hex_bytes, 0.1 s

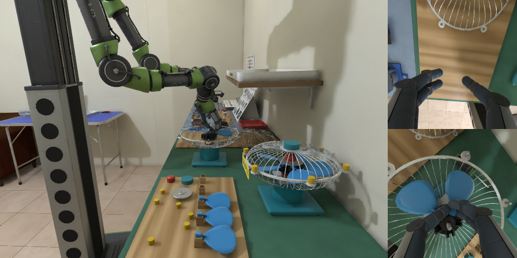R 81 265 985, 35 94 5, 70 -22 -68, 1, tips 0 -11 146, 12 2 144, -12 13 147. L 80 264 1302, 0 100 -1, -7 -1 -100, 36, tips 0 27 146, 12 -26 146, -12 -26 147. Base. Camera 407, -1 25 97, 100 3 0

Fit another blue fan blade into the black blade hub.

8158117B48048017F8EFC8007EB8048008207FE800817806800800800800800800B81800800800800800800800800800800800800
